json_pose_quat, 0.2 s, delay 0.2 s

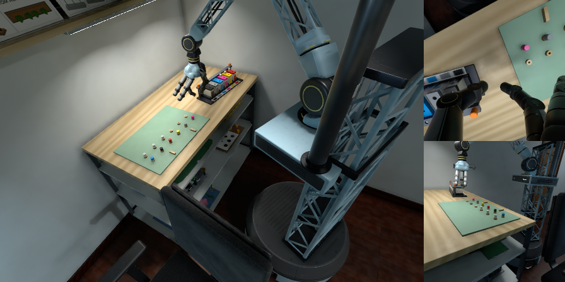R 715 132 931, 0 5 -100, 11 99 5, 25, tips 0 -25 176, 30 124 157, 0 23 178, -30 125 157. Base. Camera -237 684 1606, 60 -38 -70, -61 -79 -9
{"arm": {"position": [0.715, 0.132, 0.931], "rotation": [0.000, -0.056, -0.998, -0.028], "gripper": 0.025, "thumb": [0.000, -0.025, 0.176], "index": [0.030, 0.124, 0.157], "middle": [0.000, 0.023, 0.178], "ring": [-0.030, 0.125, 0.157]}, "base": [0.000, 0.000, 0.000]}

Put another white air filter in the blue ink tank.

{"arm": {"position": [0.684, 0.227, 0.924], "rotation": [0.001, -0.055, -0.998, -0.029], "index": [0.030, 0.125, 0.157], "ring": [-0.030, 0.124, 0.157]}}
